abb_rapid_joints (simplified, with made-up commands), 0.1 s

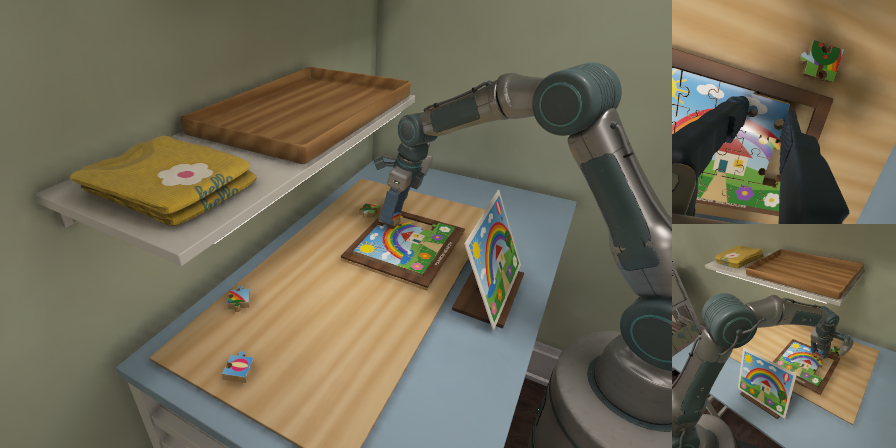R joints 8 34 86 5 49 155, 680 -73 61, 19 4 -98, 24 -97 1, 44. Torso joints 18. Base. Camera 45 783 694, 60 -59 -54, -71 -70 -1
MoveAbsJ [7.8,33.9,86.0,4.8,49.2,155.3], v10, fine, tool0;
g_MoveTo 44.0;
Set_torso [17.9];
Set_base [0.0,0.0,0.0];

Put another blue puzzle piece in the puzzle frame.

MoveAbsJ [7.7,34.1,85.6,4.9,49.4,156.3], v20, fine, tool0;
g_MoveTo 34.6;
Set_base [-0.1,-0.1,0.0];
